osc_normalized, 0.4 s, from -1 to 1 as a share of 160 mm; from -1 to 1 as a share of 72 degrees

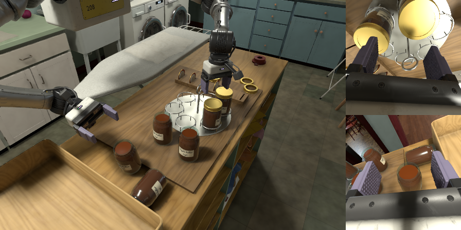R 370 -326 192, 99 3 -16, 0 -98 -20, 87. L 543 75 183, 0 0 -100, -57 -82 0, 79. Base. Camera 837 -653 658, -43 65 -62, 83 56 0

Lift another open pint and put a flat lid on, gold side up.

[0.000, 0.000, 0.000, 0.000, 0.000, 0.000, -0.85, -0.215, 0.488, 0.213, 0.005, -0.003, 0.145, -0.67, 0.000, 0.000, 0.000]
